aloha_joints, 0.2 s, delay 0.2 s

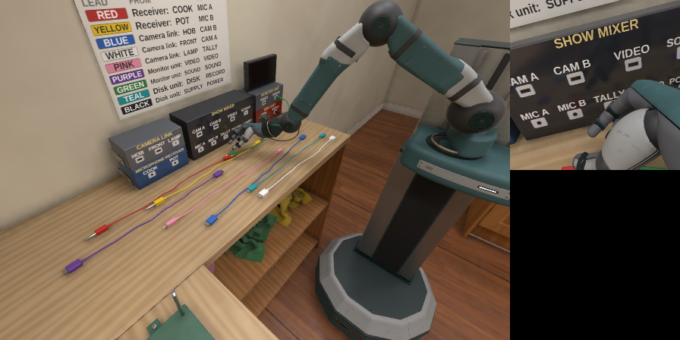R joints 68 50 102 -35 66, 352 -624 54, 73 -34 -59, -42 -91 0, 14, tips 15 27 125, 15 67 126, 6 44 74. Torso joints 650. Base. Camera 880 -37 540, -59 -53 -62, -67 75 0
[1.186, 0.878, 1.784, -0.605, 1.157, 0.14, 0.015, 0.027, 0.125, 0.015, 0.067, 0.126, 0.006, 0.044, 0.074, 0.650, 0.000, 0.000, 0.000]

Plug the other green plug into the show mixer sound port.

[1.237, 0.868, 1.765, -0.513, 1.096, 0.14, 0.015, 0.027, 0.125, 0.015, 0.067, 0.126, 0.006, 0.044, 0.074, 0.650, 0.000, 0.000, 0.000]
